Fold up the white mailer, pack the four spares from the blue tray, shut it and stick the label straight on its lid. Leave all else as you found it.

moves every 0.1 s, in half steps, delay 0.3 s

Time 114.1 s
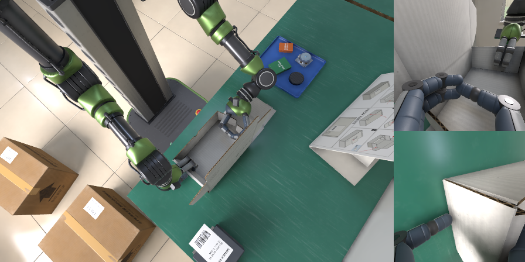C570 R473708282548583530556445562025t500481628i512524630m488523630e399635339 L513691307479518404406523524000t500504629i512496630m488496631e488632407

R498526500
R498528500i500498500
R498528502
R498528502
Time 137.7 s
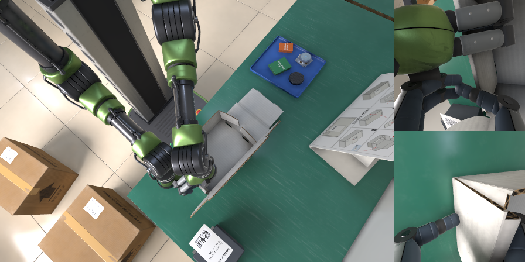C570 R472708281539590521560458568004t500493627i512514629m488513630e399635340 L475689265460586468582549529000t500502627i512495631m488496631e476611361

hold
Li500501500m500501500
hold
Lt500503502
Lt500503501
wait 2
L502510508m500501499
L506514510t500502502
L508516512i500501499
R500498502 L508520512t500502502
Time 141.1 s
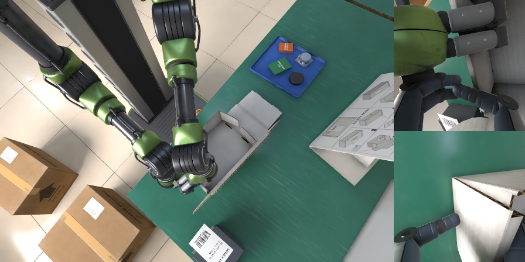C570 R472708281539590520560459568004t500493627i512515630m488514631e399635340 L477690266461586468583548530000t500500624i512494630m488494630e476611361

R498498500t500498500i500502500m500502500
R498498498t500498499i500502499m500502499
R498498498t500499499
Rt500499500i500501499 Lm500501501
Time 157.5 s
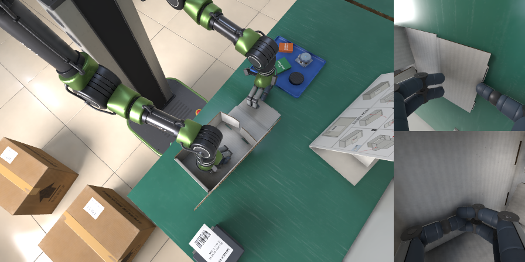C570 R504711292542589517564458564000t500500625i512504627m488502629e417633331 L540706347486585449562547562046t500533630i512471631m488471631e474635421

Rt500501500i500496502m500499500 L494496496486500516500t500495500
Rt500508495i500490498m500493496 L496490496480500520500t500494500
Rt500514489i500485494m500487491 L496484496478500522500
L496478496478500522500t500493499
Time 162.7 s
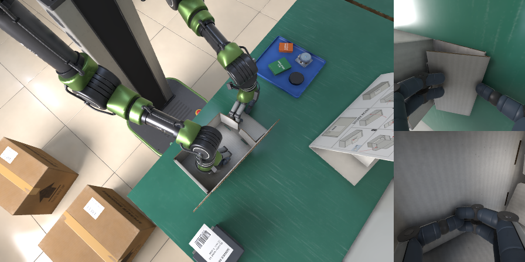C570 R504711292541589517564458564000t500498625i512503626m488502629e417633331 L524707333487586450563546563045t500533629i512471631m488471631e473635420

Rt500511492 L498494496492502512500
L498488496488502514500t500496500i500501501m500500501
Rt500511493 L498480496486502516500t500497500i500499501m500499500
Ri500489498 L496474496484500516500t500498500m500498500
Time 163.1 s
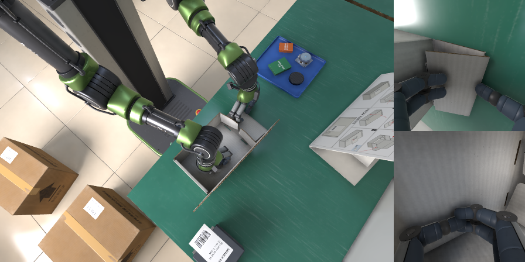C570 R504711292541589517564458564000t500501623i512502624m488500627e417633331 L524707333486585450562547563040t500532628i512474629m488474630e473635420

Rt500508494i500491499m500491495 L496470496482500518500i500498501m500498500
Rt500504497i500494501m500494498 L496468496482500518500t500498500
Rt500500499i500497503m500498500 L496468494482500518500i500498501
Rt500497501i500500504m500500501 L494476494
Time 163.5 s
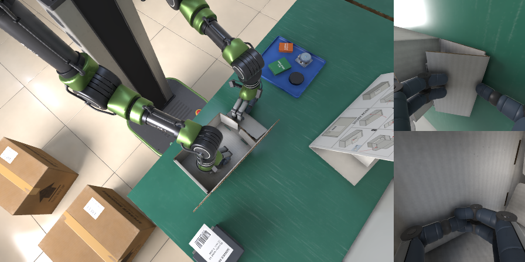C570 R504711292541589517564458564000t500502623i512502624m488501627e417633331 L524704333479581445559556559041t500533629i512475629m488474630e473635421

Rt500495503i500503505m500503502 Lt500497500
Rt500494504i500504506m500504503
Rt500495503m500504503
Rt500497503i500502505m500503502
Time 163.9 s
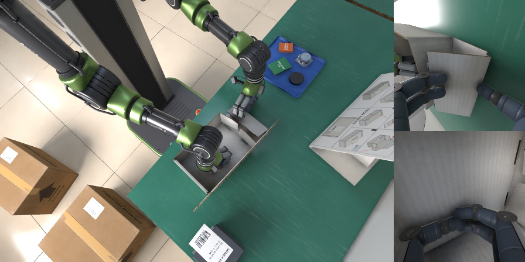C570 R504711292541589517564458564000t500499624i512502625m488501628e417633331 L524699333472573438553566554044t500534629i512474630m488473630e473635422

Rt500505498i500496502m500496499 Lt500496499
Rt500511492i500491498m500491494 L494490492496500504500
Rt500513490i500488496m500489492 L488474488494500506500
Rt500512491m500489493 L482460482490500510500
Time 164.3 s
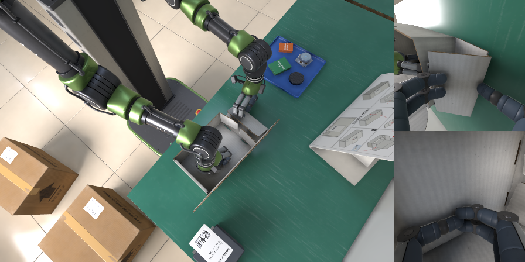C570 R504711292541589517564458564000t500498624i512503625m488502628e417633331 L524699333472573437553566553044t500535630i512474630m488473630e472635422

Rt500511492 L476450476488500512500
Ri500489498 L470450472486500514500
L468456468486500514500
Rt500511493m500489494 L480478480492500508500
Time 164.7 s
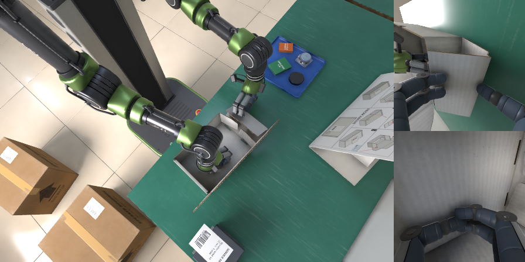C570 R504711292541589517564458564000t500501623i512501624m488500627e417633331 L523695332470570435551569552044t500534629i512473630m488473630e472635422

Rt500508494i500491499m500491495 L500508500500502500500
Rt500503498i500495502m500495498 L520536518508502494500
Rt500499500i500498503m500499500 L534554530514506492500
Rt500497502i500501504m500501501 L534560528516504492500i500498500m500498500
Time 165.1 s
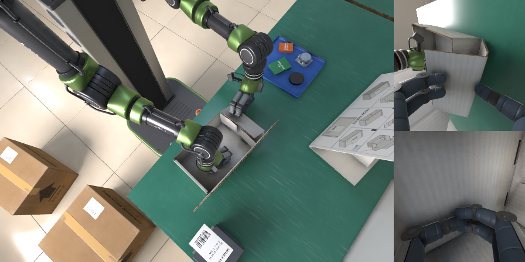C570 R504711292541589517564458564000t500502624i512501624m488500627e417633331 L519688328467565432547574548040t500530628i512473630m488473630e472635422

Rt500495503i500503505m500503502 L528556522514504490500
Rt500494503i500503505m500504502 L518540514510502490500
Ri500503505m500503502 L508522508t500500501i500498501m500499501
Rt500497503i500501505m500502502
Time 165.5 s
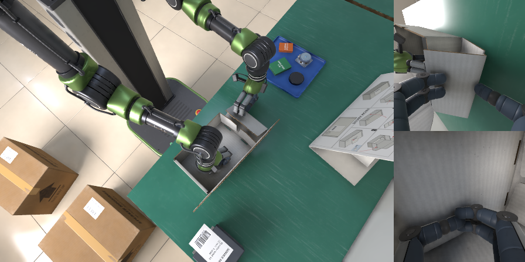C570 R504711292541589517564458564000t500499624i512503625m488501628e417633331 L524697333468571438551568552041t500531629i512473630m488472630e473635421

Rt500504498i500495502m500496498
Rt500511492i500490498m500490494
Rt500513490i500488496m500488492
hold
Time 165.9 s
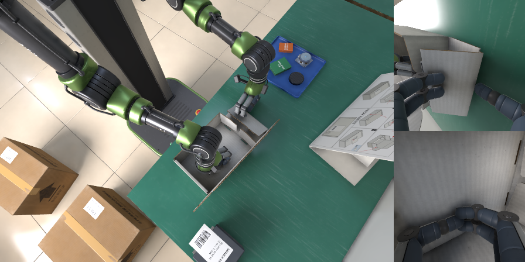C570 R504711292542589517564458564000t500498625i512503625m488502629e417633331 L526701334470575440554565554043t500531629i512470630m488471631e474635420

Rt500511492i500489497
hold
Rm500489494 L498500498
Rt500511492i500488497
Rt500508494i500491499m500491495
Rt500504498i500495502m500495498
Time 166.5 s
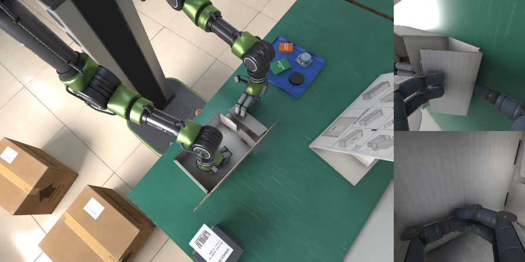C570 R504711292541589517564458564000t500502623i512502624m488501627e417633331 L526701334470575440554565554043t500531630i512470631m488471631e474635420

Rt500499500i500498503m500498500
Rt500497501i500500504m500501501
Rt500494503i500503505m500503502
Rt500494503i500503505m500504502 L498508500502500498500
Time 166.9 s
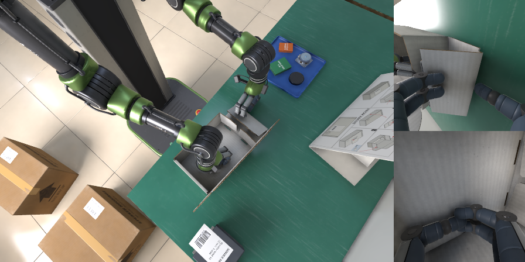C570 R504711292541589517564458564000t500501624i512502625m488501628e417633331 L526701334470575440554565554043t500531630i512470631m488471631e474635420

L498524498506500494500
Rt500498502i500501505m500502502 L494534494508500492500
Rt500505497i500495501m500495498 L490528488
Rt500512492i500490498m500490494 L486512486502498498500
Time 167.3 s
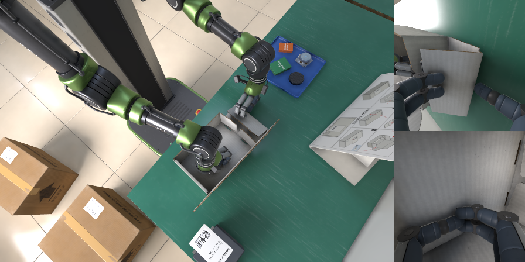C570 R504711292541589517564458564000t500498625i512503625m488502628e417633331 L526701334471575441554564554043t500531630i512470631m488471631e474635420

Rt500513490i500488496m500488492 L488490488494500506500
Rt500512491i500489497m500489493 L488472490488500514500
Rt500511492 L488456490480500522500t500497500
L486448488476500526500
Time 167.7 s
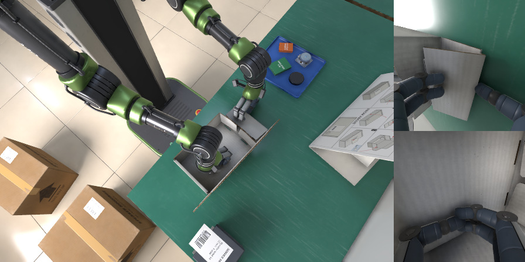C570 R504711292541589517564458564000t500500623i512502625m488501628e417633331 L525705333473578443556561556044t500532630i512471630m488471631e475635419

Ri500489498 L484444484474500526500i500501500
Rt500511493 L478446480478500522500
Rt500507495i500492499m500492496 L472452472484500514500
Rt500503498i500496501m500496498 L466462468
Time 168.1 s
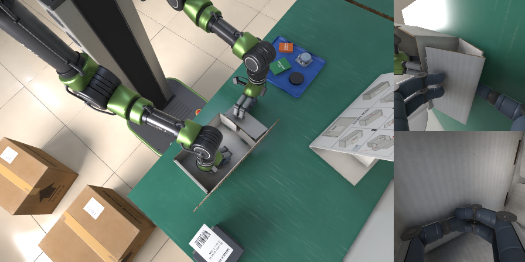C570 R504711292542589517564458564000t500501623i512501624m488500627e417633331 L523698331465567435548573549043t500531630i512470631m488471631e475635420

Rt500499500i500499503m500499500 L462472464498500500500
Rt500496502i500501505m500501502 L460482462506500494500
Rt500494503i500503505m500503502 L460492462514500486500
Ri500503506m500504503 L464500464522500480500
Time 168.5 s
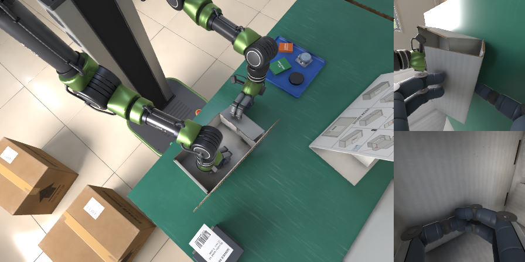C570 R504711292541589517565458564000t500501624i512502625m488501628e417633331 L519690327460558430542580542043t500531630i512471631m488471631e474635420

Rt500495503 L468506468528500472500
Rt500498502i500501505m500502502 L474512474532500468500
Rt500505497i500495501m500496498 L482514482532500466500
Rt500511492i500490498m500490494 L488518488532500466500
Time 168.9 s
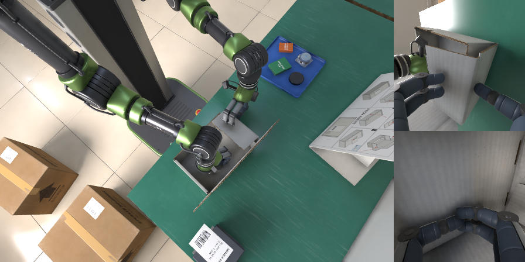C570 R504711292541589517564458564000t500498625i512503625m488502628e417633331 L513689321465567435548573549042t500530629i512471631m488471631e474635419

Rt500513490i500488496m500488492 L492522492532500468500
Rt500512491m500489493 L494528494528500472500i500499500
Rt500511492i500489497 L496534496520500480500
L496540498512500488500t500501500
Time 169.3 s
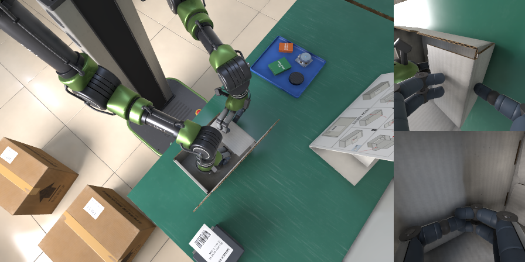C570 R504711292542589517564458564000t500500623i512502625m488501628e417633331 L510692318479583449560552561042t500530629i512471631m488471631e475635415

L498542500510502492500
Rt500510493i500489498 L500538502510502496500
Rt500507495i500492500m500492496 L506534506506504504500
Rt500503498i500495502m500495498 L508528510502504510500t500498499i500501499m500502499
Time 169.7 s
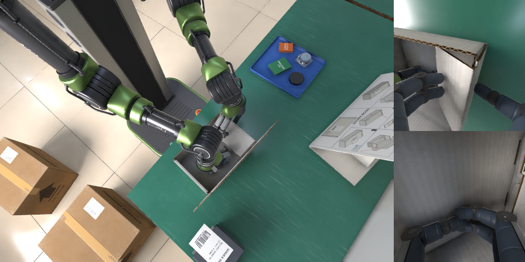C570 R504711292541589517564458564000t500502623i512502624m488500627e417633331 L510698318489590459565538566043t500531629i512470631m488471631e475634410

Rt500499500i500498503m500498500 L512522512496502514500t500491496i500507498m500507497
Rt500496502i500500504m500501501 L512518512492500514500t500484492i500512496m500512495
Rt500494503i500503505m500503502 L510514510488500512500t500479488i500517493m500517493
Rt500494503i500503505m500504502 L510512510486500512500t500488494i500511496m500512496
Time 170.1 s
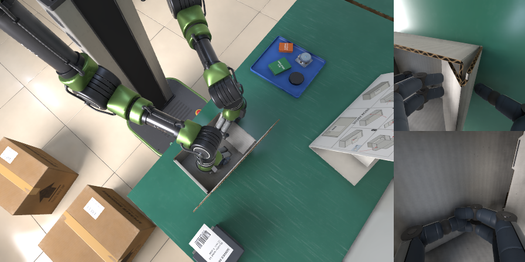C570 R504711292541589517564458564000t500501624i512502625m488501628e417633331 L511703319486591462566537566043t500530629i512470630m488471631e476634408

Ri500503505m500503502 L510510510486500512500t500493497i500511496m500512495
Rt500498502i500501504m500501501 L508506510486500514500t500496499
Rt500505497i500495501m500495498 L508504510488500512500t500492499i500515494m500517493
Rt500512491i500489497m500490493 L508504510490500510500t500493500i500515494m500517493
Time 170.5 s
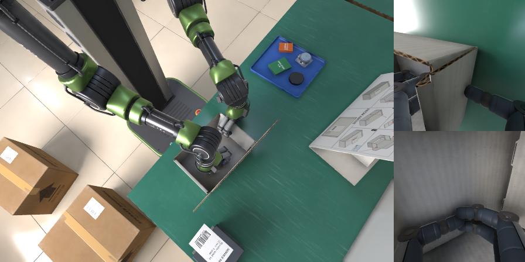C570 R504711292542589517564458564000t500498625i512504626m488502629e417633331 L512706320479588457563546563019t500514621i512478628m488478629e477634410

Rt500513490i500487496m500488492 Lt500494501m500516494
Lt500496502i500511496m500513495
Rt500510492 Lt500500504i500508497m500511496
L504502506t500503505i500506498m500509496
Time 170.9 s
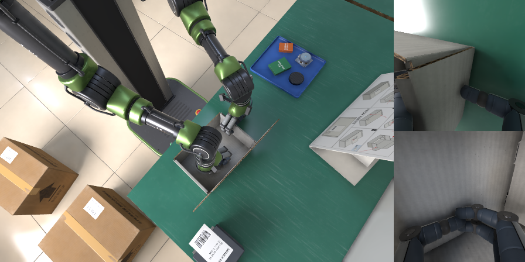C570 R504711292542589517564458564000t500501623i512503625m488501628e417633331 L513707321474584452560553560010t500510620i512483628m488482629e477634412

Rt500510492 Lt500506506i500504498m500507496
Rt500509493i500489498m500490494 Lt500507505i500502498m500505497
Rt500506496i500492500m500493497 Lt500506503i500501499m500504498
Rt500503498i500495501m500496498 Lt500503502i500499501m500501500
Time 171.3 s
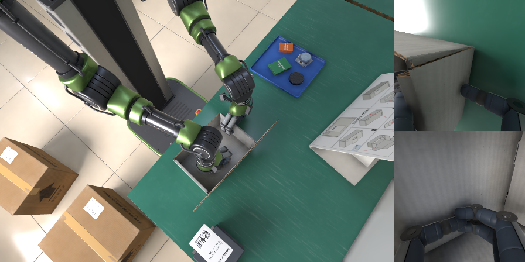C570 R504711292542589517564458564000t500501623i512502624m488501627e417633331 L513706321474583451560554559012t500511624i512483630m488482631e477634412

Rt500499500i500498503m500499500 L504502504504502496500t500499500i500502500m500502499
Rt500495503i500501505m500502502 L502502502510506492500t500494498i500505499m500506498
Rt500493504i500503506m500504503 L500502498514510484500t500489494i500510496m500511495
Ri500503506 L496502496516510482500t500484489i500516492m500517492
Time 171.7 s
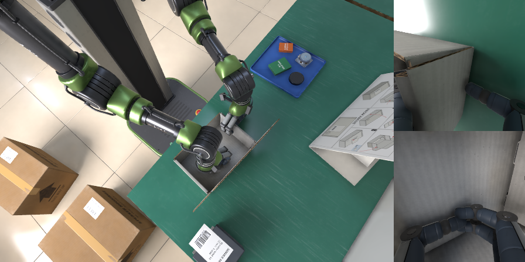C570 R504711292542589517564458564000t500501624i512502625m488501628e417633331 L513706321474583451560554559020t500517629i512480631m488479631e477634412

Rt500495503m500504503 L498502496514506484500t500485489i500516491m500517491
Rt500501500i500498503m500499500 Li500515493m500515493
Rt500508494i500493499m500493496 L498500498t500486491i500512495m500512495
Rt500513490i500488497m500489493 Lt500486491i500511496m500511496
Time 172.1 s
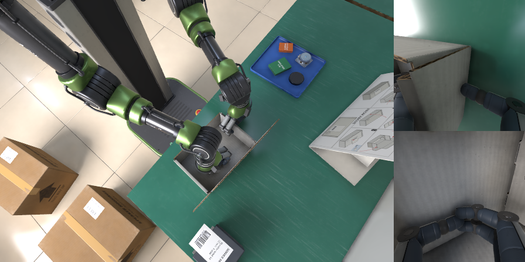C570 R504711292542589517564458564000t500498625i512503625m488502628e417633331 L513707321479589459567544560008t500510625i512485628m488485628e477634410

Rt500512491i500489497 Lt500485491
Ri500489497 Lt500485490i500511495
Rm500490494
Rt500511493 Lt500485489i500512494m500512494
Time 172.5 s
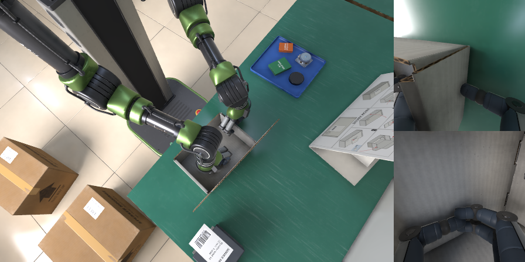C570 R504711292542589517564458564000t500500623i512502624m488500627e417633331 L513707321481590462568540561005t500510625i512488628m488487628e477634409

R494496502
R496454502t500510493i500490498
R504410508502494498500t500504497i500495501m500495498
R522378520506482494500t500497501i500501502m500501501
R538378536512468492500t500494503i500504503m500503502
R554394554514458492500t500494503i500504503m500504502
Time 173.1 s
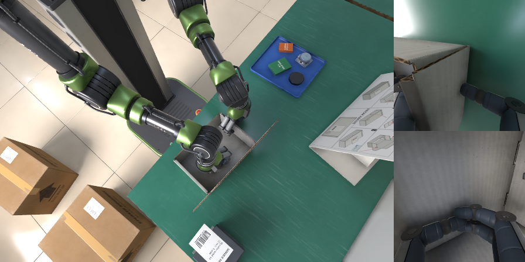C570 R503710292541590517565458564000t500501624i512501626m488500628e417633331 L513707321481590462568540561005t500509625i512487628m488487628e477634409

R566414566512450494500i500504503m500504502
R576438578508444496500t500496502
R580464584504448498500m500503501
R578488584502464500500m500501500
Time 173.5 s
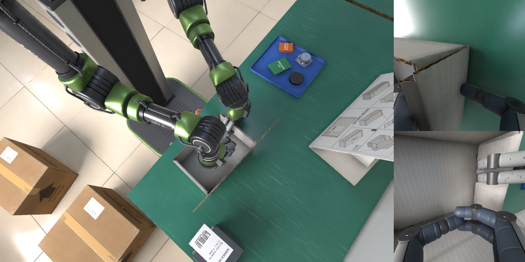C570 R509691297541587527554453570000t500498625i512502628m488502630e417633331 L513707320481590462568540561005t500509625i512487628m488487628e477634409

R568504574500482500500
R548516554t500505497i500496497m500495497
R528518532t500512491i500490493m500489493
R510514514t500517486i500486490m500485490
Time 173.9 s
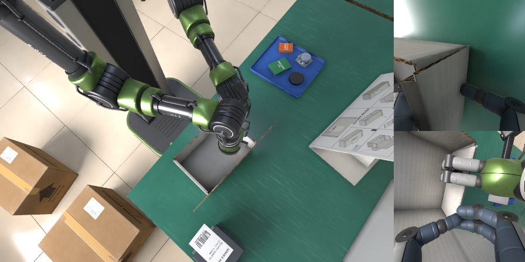C570 R521683310532586540532450581000t500494627i512505631m488505631e427630330 L513707320481590462568540561005t500509625i512487628m488487628e477634409

Rt500512490i500489493m500489492
R500502500t500507495i500494496m500494496
Rt500502499i500498499m500498499
Rt500499501i500501501m500500501
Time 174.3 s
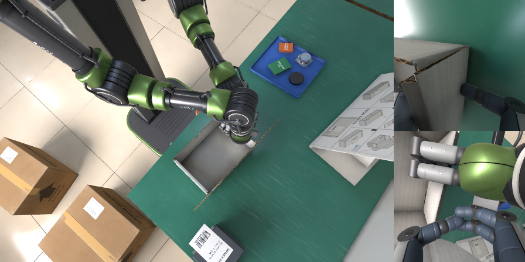C570 R528686317531586541530450582000t500499624i512502628m488501629e432629331 L513707321481590461568541561004t500509625i512487628m488487628e477634409

Rt500495503i500503502m500503502
R498506502i500503502m500503502
R498514502
R498520502
R498520500m500501500
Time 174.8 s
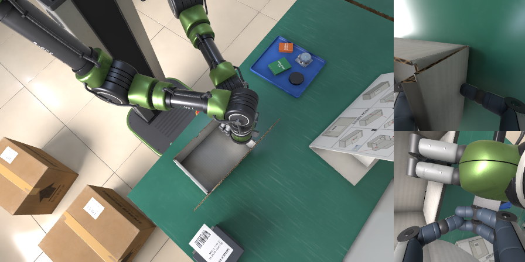C570 R528686317531586541530450581000t500497625i512503630m488503630e432629331 L513707321481590462568541561004t500509625i512487628m488487628e477634409

R498520500t500504497i500495497m500496497
R496520498t500511491i500489493m500490493 Lt500484489i500512495m500512496
R496522498t500514489i500486491m500487491 L498502500
R494526498t500508494i500491494m500491494 L498504500
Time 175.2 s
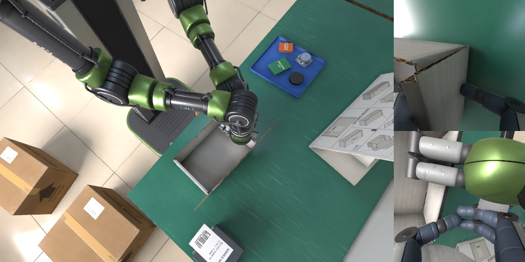C570 R528689317531586541530450581000t500494627i512505631m488505631e432629331 L513707321481590462568541561004t500509625i512487628m488487628e477634409

R494528500t500504498i500495498m500495498
R494528502t500498502i500499500m500499500
R494524504t500492508i500502502m500502502
Rt500489511i500504503m500504503
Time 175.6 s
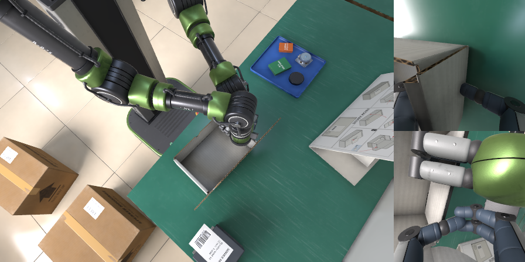C570 R528690317532586540529451582000t500501621i512501628m488502628e432628331 L513707321481590461568541561004t500509626i512487629m488488629e477634409

Ri500503502 L496504498t500485488i500513493m500513493
Rt500490510
Rm500502501
Rt500490510
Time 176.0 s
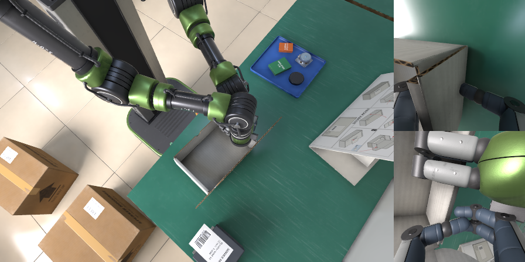C570 R528692316532586540529451582000t500504618i512502629m488502629e433628331 L513707321481590461568541561004t500508625i512487630m488487630e477634409

Ri500501501
hold
Rt500490510m500501500
Ri500501500
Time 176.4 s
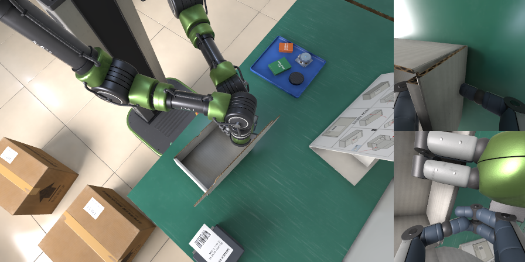C570 R528692316532586539530452582000t500505618i512502629m488503630e433628331 L513707321481590461568541561003t500508625i512487629m488487630e477634409

hold
Rt500490510
hold
hold
Rt500490511
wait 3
Rt500490511
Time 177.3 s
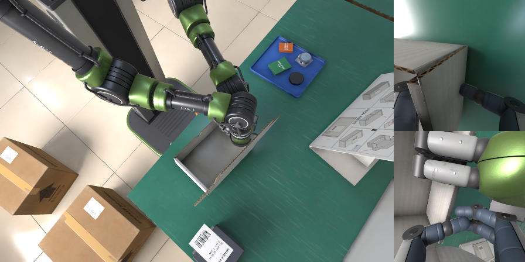C570 R528692316532586539530452582000t500505619i512503629m488503630e433628331 L513707321481590461568541561003t500508625i512487629m488487629e477634409

hold
Lt500486489
hold
hold
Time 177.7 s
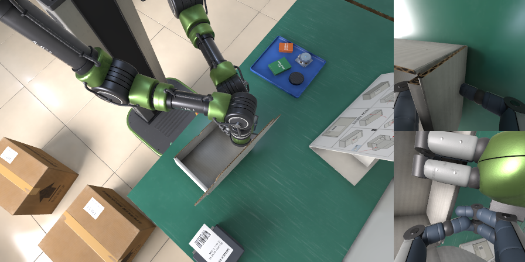C570 R528692316532586539530452582000t500506619i512503630m488504630e433628331 L513707321481590461568541561003t500508625i512487629m488488629e477634409

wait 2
R494506506
R496492506
R502480508502506506500t500489510
R512472508500510510500i500500499
R522474504496514514500i500501499 Lt500486491
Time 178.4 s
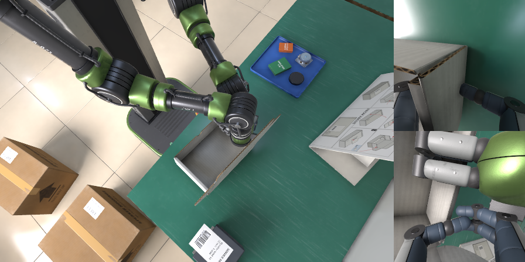C570 R528692316531586540530451582000t500506621i512504630m488504630e433628331 L513707321481590461568541561003t500508625i512487629m488488629e477634409

R522486504496512514500
R516502504496508512500
R508514502
R500520500
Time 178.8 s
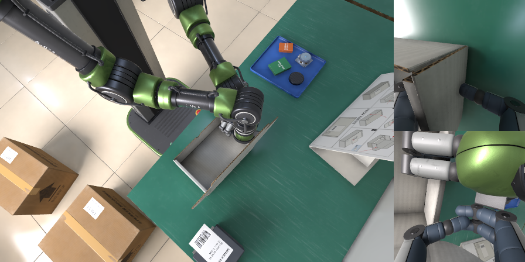C570 R530688317528588538537454581000t500505622i512504631m488504631e436627331 L513707321481590462568540561004t500508625i512487630m488487630e477634409

R498520498
R496520498
R496518498
R496516498
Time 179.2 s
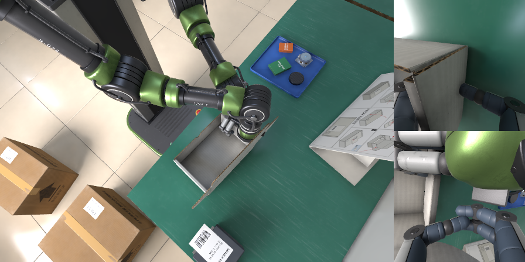C570 R532690318525590536541457580000t500505622i512504631m488504631e440625331 L513707321481590462568540561004t500508625i512487630m488487630e477634409

R496518498
R496518500
hold
Rt500489509
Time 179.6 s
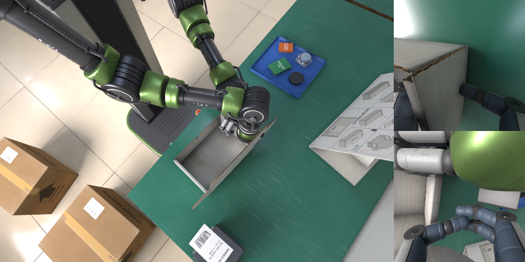C570 R531692317526590535541457581000t500505621i512504631m488504631e441625331 L513707321481590461568540561004t500508625i512487630m488487630e477634409

hold
hold
hold
Li500514492m500514492
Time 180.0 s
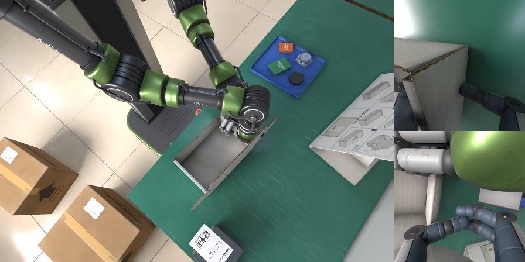C570 R531692317525591533541459581000t500505621i512504631m488504631e441625331 L513707321481590461568540561004t500508625i512487630m488487630e477634409

hold
hold
hold
hold
Lt500487492
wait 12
Li500514491m500515491
hold
R496518502 Lt500493497i500508496m500508496
R496522500 Lt500499500i500501500m500501500
R496524500 Lt500502500i500499500m500499500
R496526500 L498502500t500502500i500498500m500498500
R498526502 Lt500501500i500500499m500500499
R498528502 L500498500t500501500i500499499m500499499
